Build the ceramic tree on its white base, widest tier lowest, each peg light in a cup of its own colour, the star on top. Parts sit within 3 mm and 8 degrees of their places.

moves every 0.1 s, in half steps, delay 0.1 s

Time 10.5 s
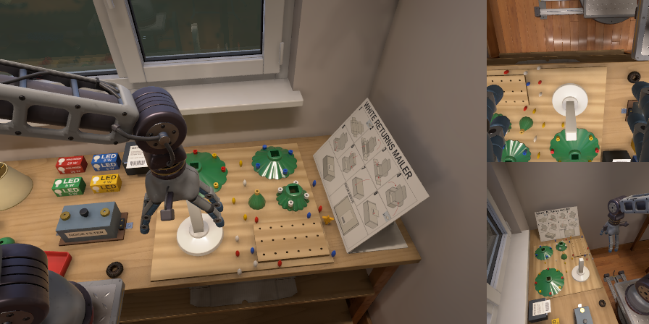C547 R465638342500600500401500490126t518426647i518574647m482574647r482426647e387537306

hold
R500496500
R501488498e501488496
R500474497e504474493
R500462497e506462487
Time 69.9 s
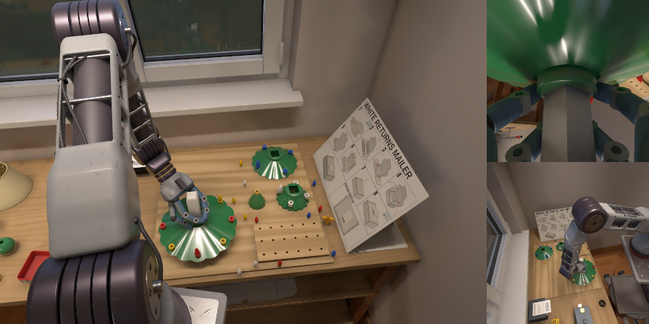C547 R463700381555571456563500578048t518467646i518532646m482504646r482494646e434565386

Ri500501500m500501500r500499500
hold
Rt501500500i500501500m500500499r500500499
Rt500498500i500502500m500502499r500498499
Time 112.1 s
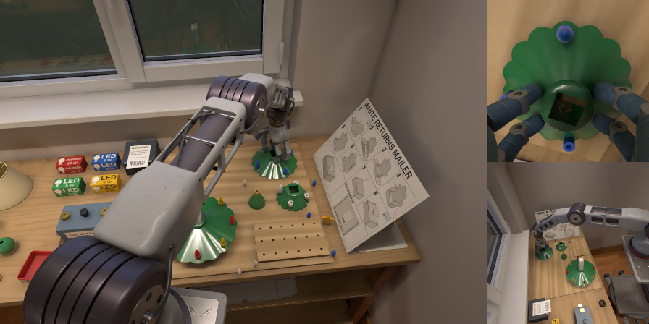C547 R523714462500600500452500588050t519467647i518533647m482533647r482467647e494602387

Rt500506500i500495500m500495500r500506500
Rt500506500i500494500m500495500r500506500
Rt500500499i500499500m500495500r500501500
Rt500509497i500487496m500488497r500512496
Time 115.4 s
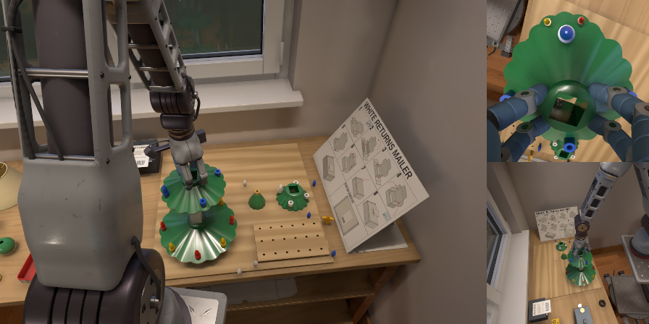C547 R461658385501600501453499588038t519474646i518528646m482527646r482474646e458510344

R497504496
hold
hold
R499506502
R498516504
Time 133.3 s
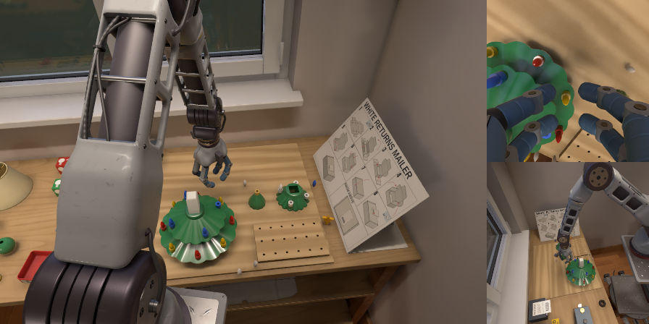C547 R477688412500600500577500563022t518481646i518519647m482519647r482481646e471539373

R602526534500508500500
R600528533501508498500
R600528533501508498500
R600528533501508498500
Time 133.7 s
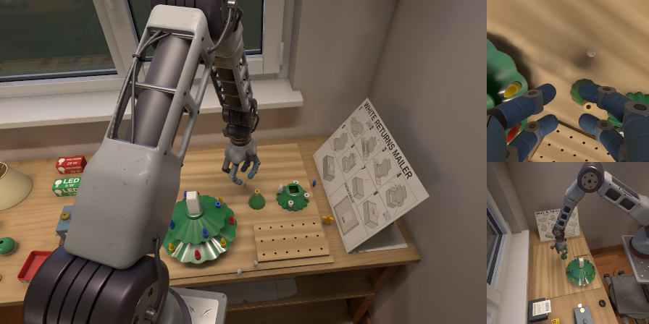C547 R498694419500600500581500559022t518481646i518519647m482519647r482481646e484548375

R602528534500510500500
R600528533500510500500
R602528534500508500500
R600526533501508498500
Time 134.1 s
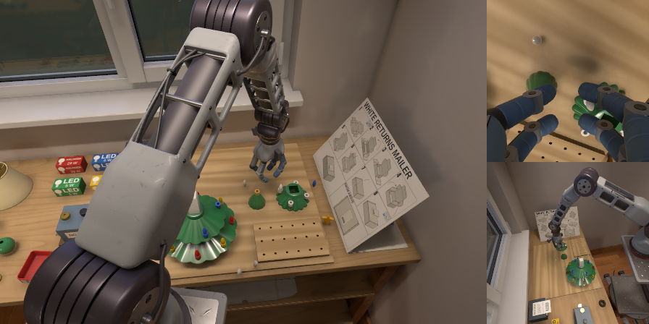C547 R519700427499600500585501553022t518481646i518519647m482519647r482481646e497560377

R600526533501510498500
R600526533501510498500
R602528534500508500500
R596528531500508500500
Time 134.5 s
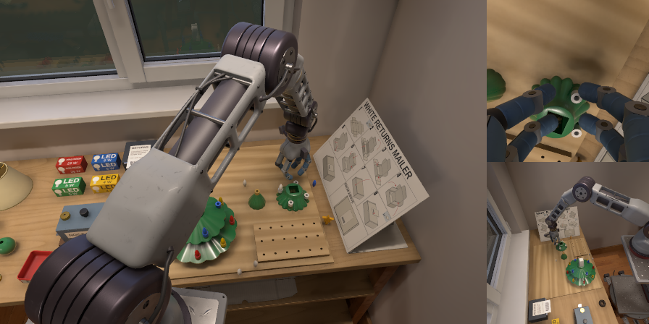C547 R540705434500600500588501547022t518481646i518519647m482519647r482481646e507575377

R587530527503508499500
R564530519503506499500
R538528513501504498500
R515518506
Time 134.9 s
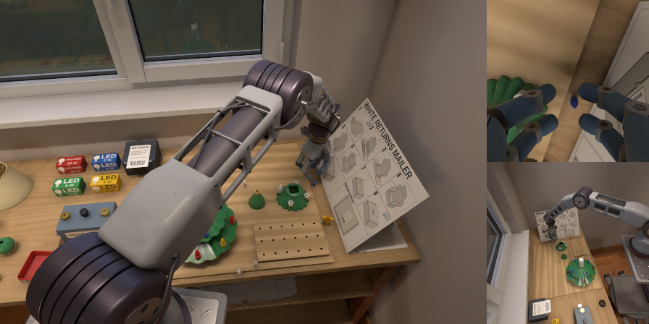C547 R554711438499600500590501543022t518481646i518519647m482519647r482481646e514590376

hold
hold
hold
R500518500
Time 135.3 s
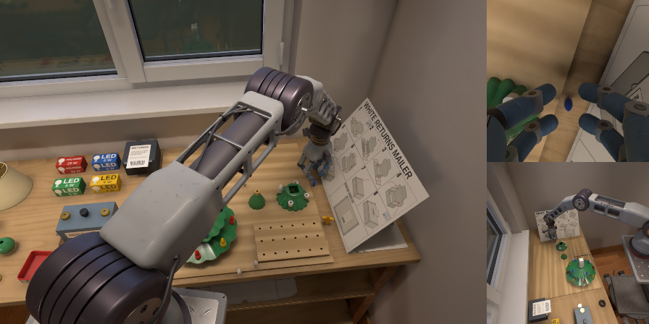C547 R555712438500600500590500543022t518481646i518519647m482519647r482481646e514591376

R500538500t500501500i500497500m500498500r500501500
R500550500t500504500i500494500m500495500r500504500
R500542500m500495500
R500526500t500504500i500494500m500495500r500505500
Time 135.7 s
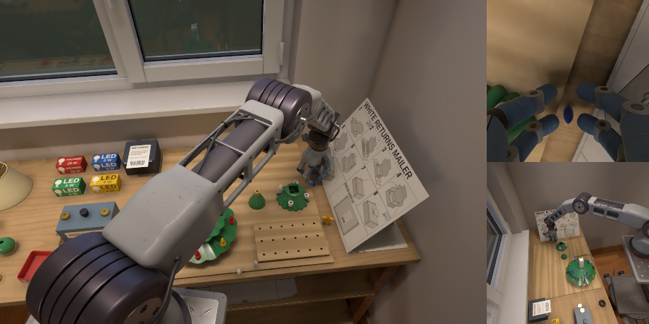C547 R555721438500600500590500543014t518484646i518514647m482516647r482484646e514599376

Rt500504500i500494500m500495500r500505500
Rt500504500i500494500m500495500r500505500
R500496500t500504500i500494499m500497500r500502500
R496474498500506500500t500504500i500495499m500500499r500500499
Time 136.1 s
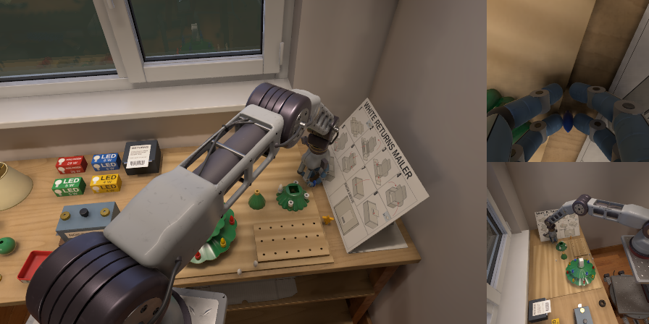C547 R555722438500600500590500543003t518489646i518508647m482513647r482487647e514600376

R491448495500512500500t500504500m500500499r500500499
R471428487500522500500t500504500i500498500
R447426475500532500500t500505500
R427432463499538502500t500502499i500496498m500496498r500503499
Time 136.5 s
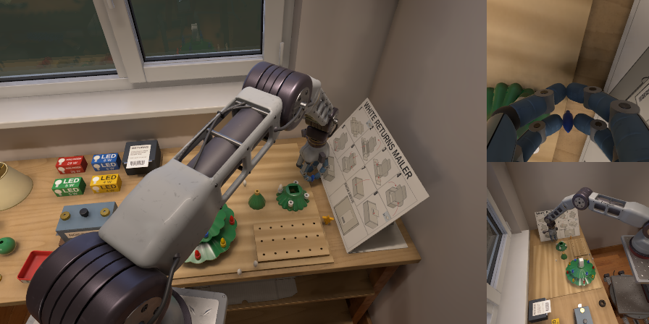C547 R547707434500600501597499526000t518493647i518506647m482513647r482486646e511582376

R419444456499540502500t500502498i500494497m500494498r500505498
R412454453499540502500
R408460451498540499500t500504499i500494498m500494499r500506499
R407466450497540501500t500504499r500506499
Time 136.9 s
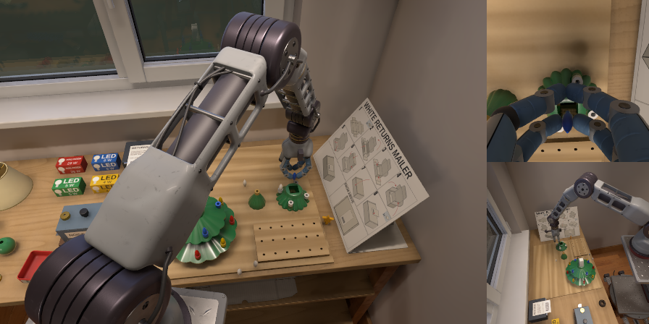C547 R531698426500600501600500500000t518492646i518505646m482512646r482487646e503561374

R407470450499540502500m500494498
R407474448499540502500
R406476447500540500500
R407480448499538502500
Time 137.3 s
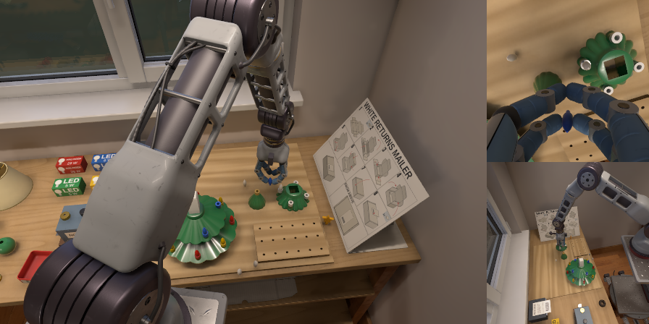C547 R512692415500600501596500472000t518493647i518505647m482512647r482487647e493547372

R407480448499538502500
R407480448497540501500
R407480448498540499500t500503499i500495498
R411482450500538500500
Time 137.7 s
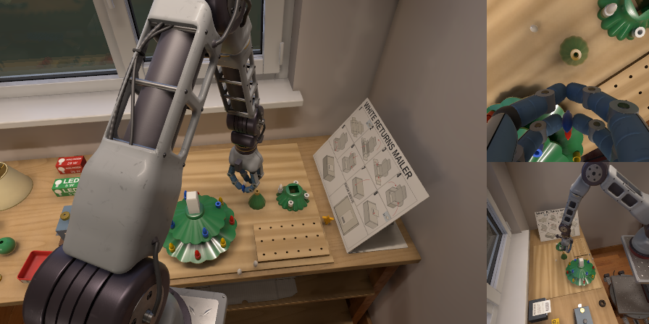C547 R492688404500600500584500446000t518493647i518505647m482511647r482487647e481538369

R416486453499536502500t500503498
R440498465499528502500
R465510480499516502500
R486510493499508502500t500503499
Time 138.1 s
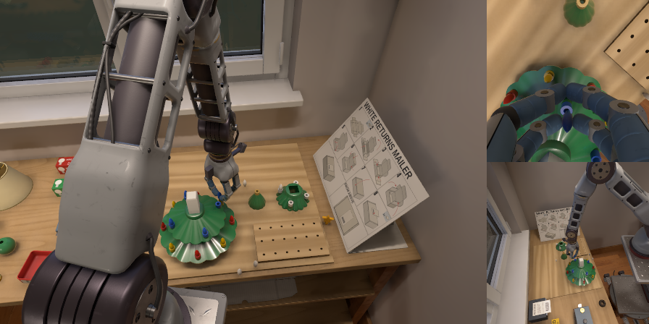C547 R479687396500600500572500430000t518492646i518505647m482511647r482487647e473534369

hold
R500500500500500500500
Rt500503499i500496498
hold
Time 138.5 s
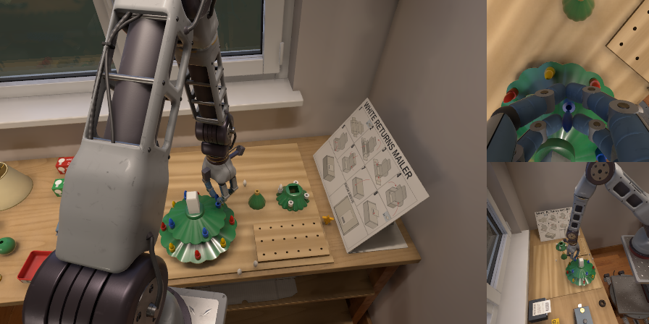C547 R479688396500600500571500429000t518492647i518505647m482511647r482487647e473534369

R500502500
R501506498
R503510499t500502498
R503516499
R500518500
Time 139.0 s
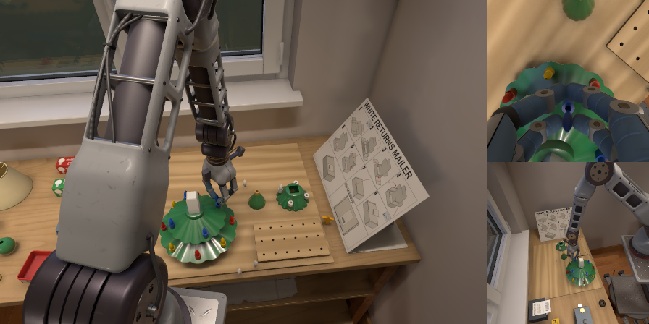C547 R479689396500600500571500430000t518492646i518505646m482511647r482487647e474536370

R500518500t500500499i500500499m500497498r500504498
R500516500t500495500i500507500m500501499r500500499
R500510500t500492501i500512501m500504500r500498500
Rr500497500
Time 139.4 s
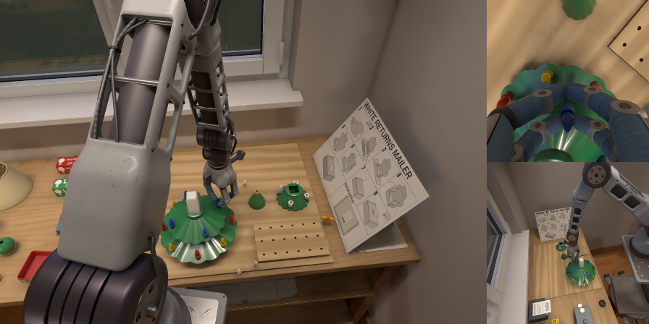C547 R479693396500600500571500430003t518489646i518508646m482513646r482487646e474539372

hold
Rt500499500r500499500
R500498500t500498500i500502500m500502500r500498500
R504486505500498500500t500497500i500503499m500504500r500497500
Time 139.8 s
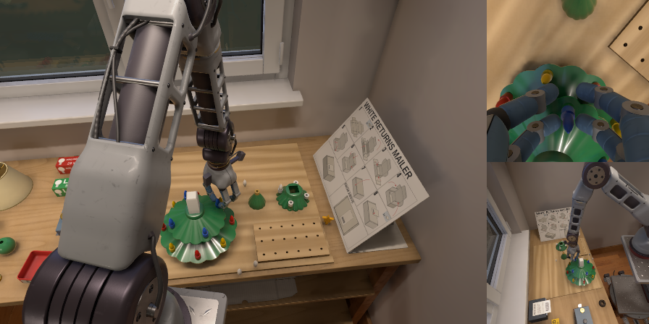C547 R479693396500600500571500430017t518483647i518517647m482516647r482484647e474538372

R515478510500496500500t500499500i500501499m500502500r500498500
R542490524501490498500t500497500i500504500m500505500r500496500
R569510537500482500500t500499500i500502500m500502500r500498500
R590522544500478500500t500495500i500505500m500505500r500495500
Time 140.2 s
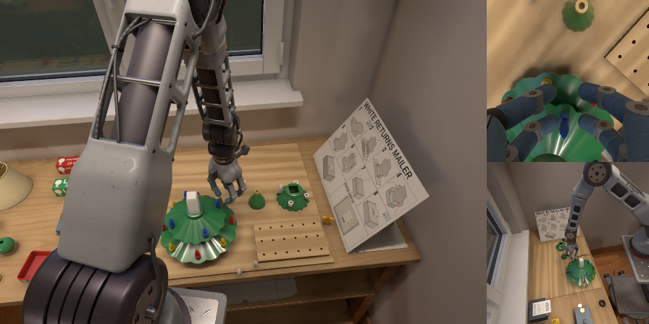C547 R487691400500600500576500435023t518480647i518520646m482520647r482480647e479539371

R601526545500476500500t500498500i500502500m500501500r500498500
R606528543500474500500t500496500i500504500m500504500r500495500
R610528540500474500500t500499500i500502500m500502500r500498500
R609526538501474498500t500496500i500505500m500505500r500495500
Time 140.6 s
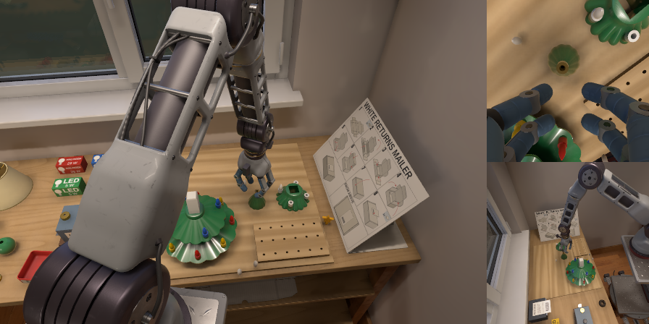C547 R508697409499600500586500450031t518476647i518523646m482523647r482476647e493548372

R609526538501474498500t500499500i500502500m500502500r500499500
R607526537501474498500t500496500i500504500m500504500r500496500
R601526536501476498500t500493500i500507500m500507500r500494500
R573524528501482498500t500490500i500510500m500510500r500490500
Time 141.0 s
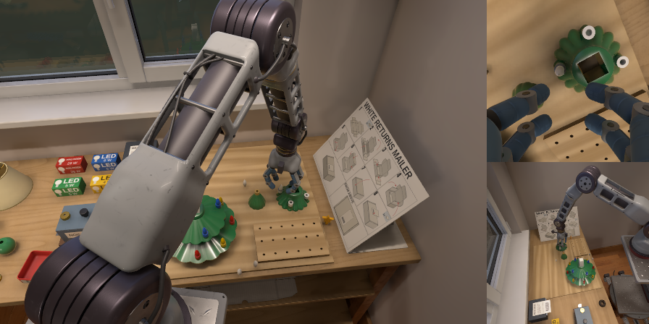C547 R531702417500600500594500467040t518472647i518528647m482528647r482472647e505560372

R543524517500488500500t500491500i500509500m500509500r500491500
R519516507
hold
hold
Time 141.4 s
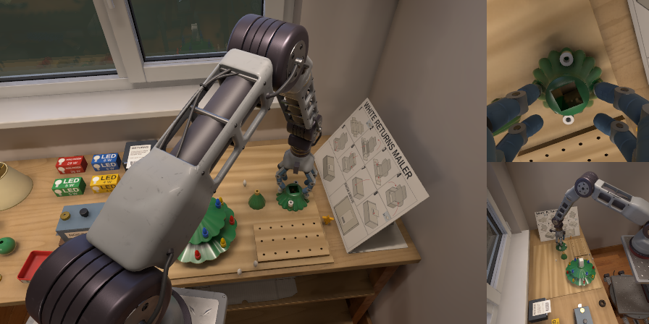C547 R536706420500600500596500472057t518463647i518536646m482536647r482464647e508566373

hold
R497516501
R496532498
R498540499
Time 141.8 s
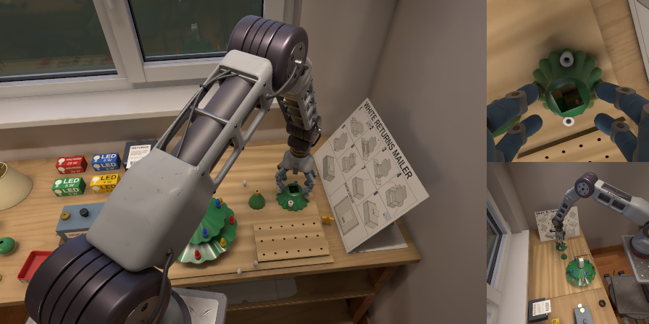C547 R536709419500600499596500472057t518463647i518537646m482537647r482464647e508568374

R500534500
R500522500
hold
R500500500
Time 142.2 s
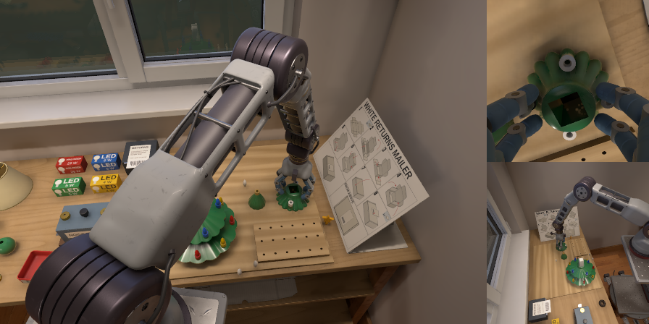C547 R536714419500600500596500472057t518463647i518536646m482536647r482464647e509572375

Rt500502500i500498500m500498500r500502500
Rt500505500i500495500m500495500r500505500
Rt500505500
Rt500505500i500495500m500495500r500505500
Rt500505500i500495500m500495500r500505500
Rt500505500i500495500m500495500r500505500
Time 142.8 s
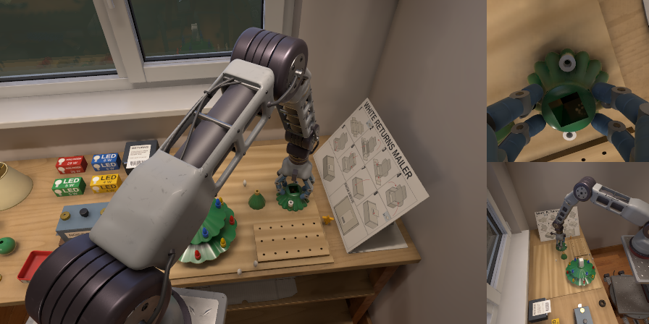C547 R536714419500600500596500472045t518470647i518531647m482531647r482470647e509572375

Rt500505500i500495500m500495500r500505500
Rt500501500i500499500m500499500r500501500
Rt500509497i500486496m500486496r500513496
Rt500518494i500474491m500474491r500526491
Rt500524491i500466486m500466486r500533486
R500494500i500467487r500532487
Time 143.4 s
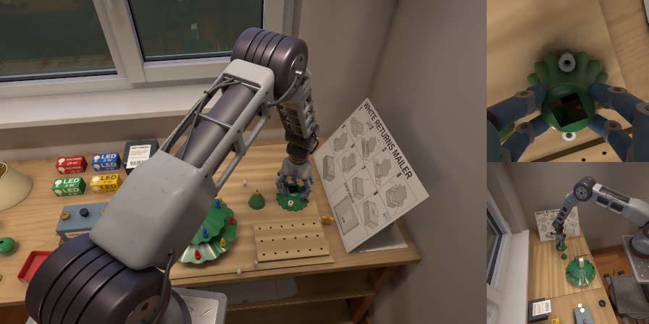C547 R536714419500600500596500472039t519473646i518528646m482527646r482473646e509572375

R500486500m500468487
R500476500501492498500
R497470501501484498500
R491464500500474500500
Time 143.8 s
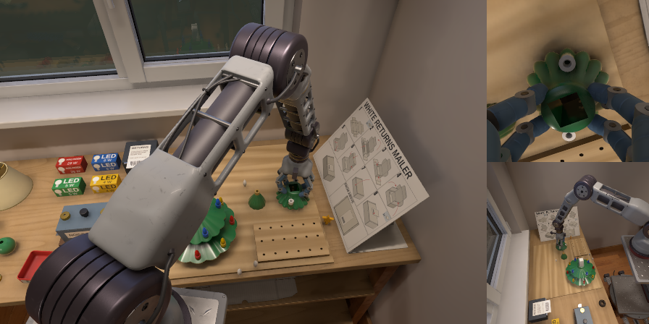C547 R536709419501600500598499479038t519473646i518528646m482527646r482473646e508568374

R487460498499464502500
R481456497500460500500
R478456495500460500500
R471458494500460500500
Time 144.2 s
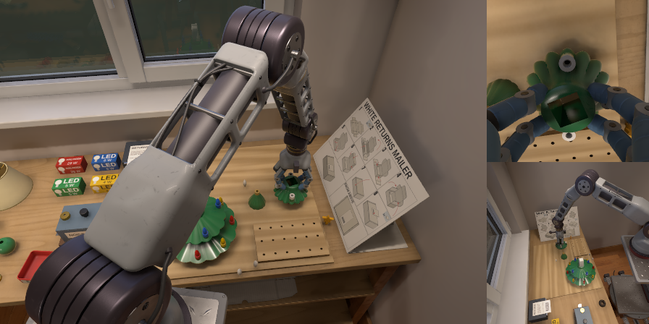C547 R532701419501600500600499504038t519473646i518528646m482527646r482473646e505560372

R470458493499462502500
R465458493500462500500
R463460492500460500500
R460460491500460500500
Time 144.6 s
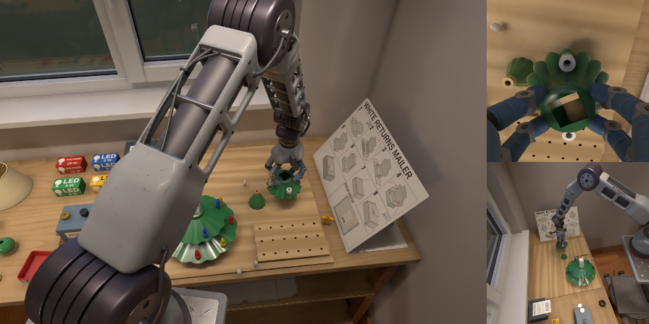C547 R524692417500600500593499535038t519473646i518528646m482527646r482473646e500551370

R460460491499460502500
R458460490498460499500
R458462490498462499500
R456462489500462500500
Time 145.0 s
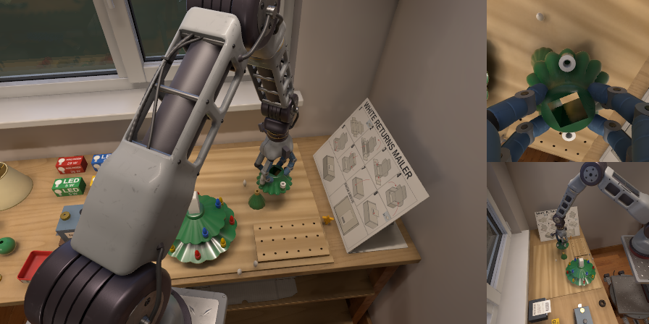C547 R515684415501600500580499560038t519473646i518528646m482527646r482473646e494543368

R458462490499460502500
R456464489499460502500
R457466487500460500500
R458466485500462500500
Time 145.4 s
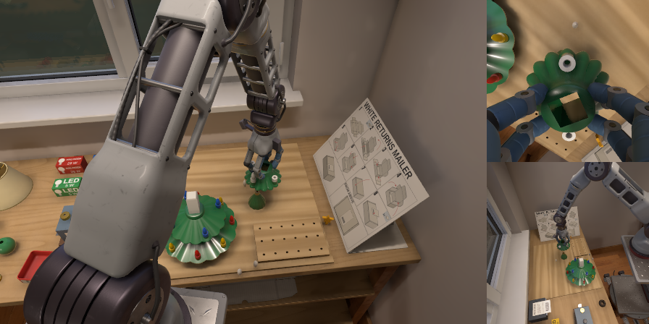C547 R506676412501600500559499581038t519473646i518528646m482527646r482473646e487535365

R457466487500462500500
R455468486499460502500
R456468484499460502500
R457468483500460500500
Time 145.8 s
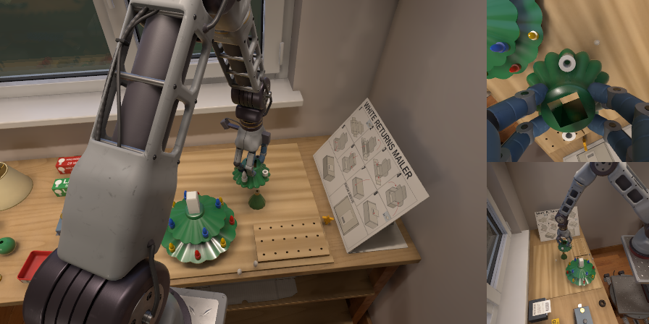C547 R498671410500600500537500593038t519473646i518528646m482527646r482473646e481528361

R459470483500460500500
R457472483498460499500
R460474482497462501500
R460474482499462502500
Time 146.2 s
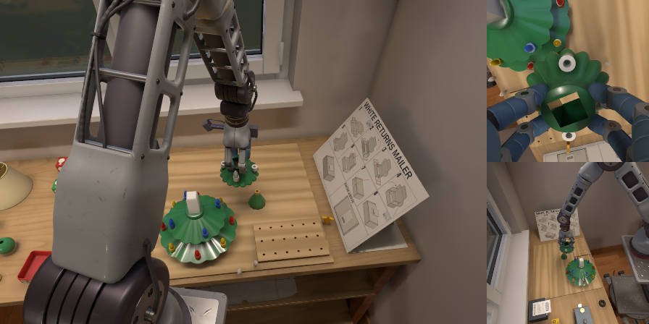C547 R490665406501600500509500600038t519473646i518528646m482527646r482473646e475522357

R461476480500460500500
R461476480500460500500
R462480478500460500500
R464482479499462502500
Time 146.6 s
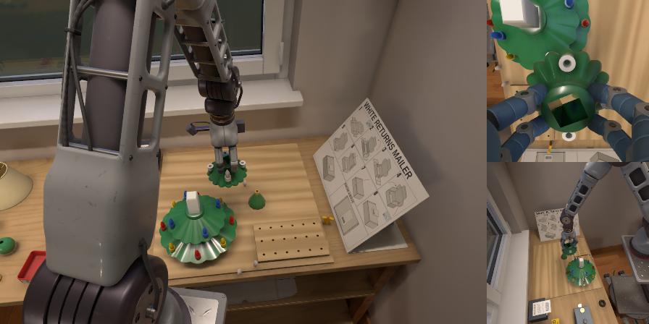C547 R482660402500600500480500598038t519473646i518528646m482527646r482473646e470517352

R464482479499462502500
R466484478500460500500
R464486477500460500500
R466488478500460500500
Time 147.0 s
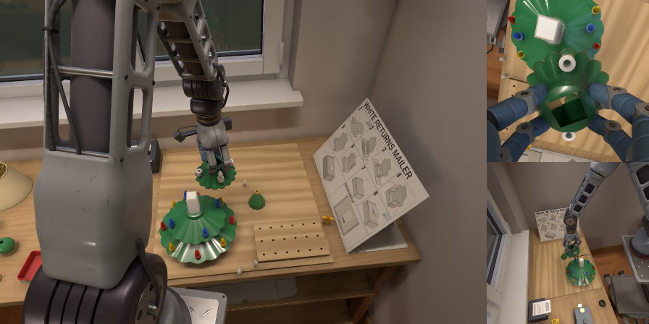C547 R474657397500600500453500588038t519473646i518528646m482527646r482473646e465514348

R467490476500462500500
R469492477500462500500
R470494476499460502500
R472498476499460502500
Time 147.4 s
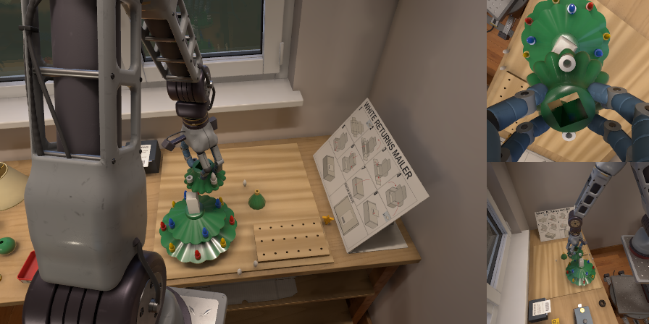C547 R467655392500600500430500571038t519473646i518528646m482527646r482473646e462511344

R474500476500460500500
R475504478500460500500
R476506477500462500500
R477508479500462500500
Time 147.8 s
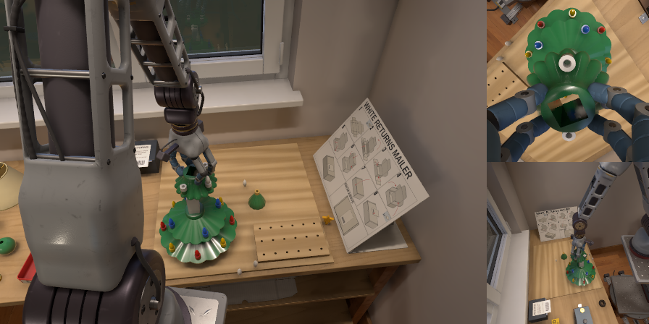C547 R462656387500600500412500548038t519473646i518528646m482527646r482473646e459510343

R481510481500464500500
R487514486500472500500
R491516491500482500500
Ri501468487m501468487r501531487
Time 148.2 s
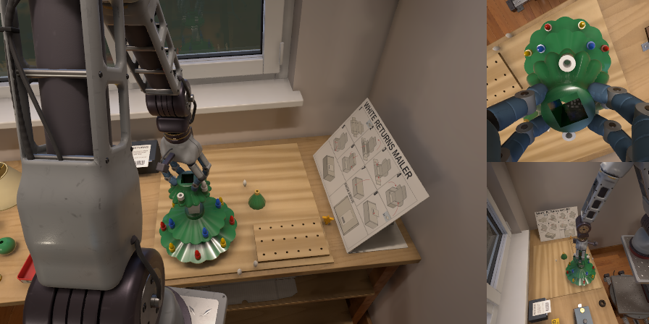C547 R459659384500600500404500528038t519473646i518528646m482527646r482473646e457510344

Ri501468487m501468487r501531487
Ri501468488m501468488r501531488
R500500500i501468488m501468488r501531488
R501502498i501468488m501468488r501531488
R503508499498498499500i501468487m501468487r501531487
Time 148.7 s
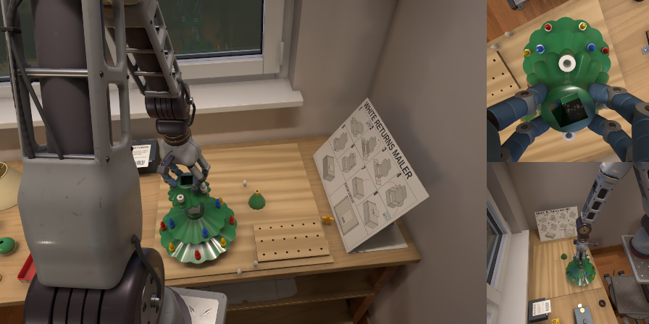C547 R459659384500600500404500529038t519473646i518528646m482527646r482474646e457511344

R504514500i501468487m501468487r501531487
R504520502i501468488m501468488r501531488
R503522499i501468488m501468488r501531488
R500528500i501468488m501468488r501531488
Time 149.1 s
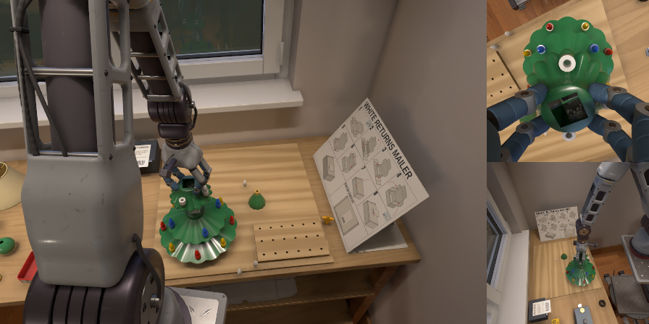C547 R460663384500600499404501528038t519473646i518528646m482527646r482473646e458513348

R500534500i502468487m502468487r502531487
R500548500i502468487m502468487r502531487
R500558500i502468488m502468488r502531488
R500556500i502468488m502468488r502531488
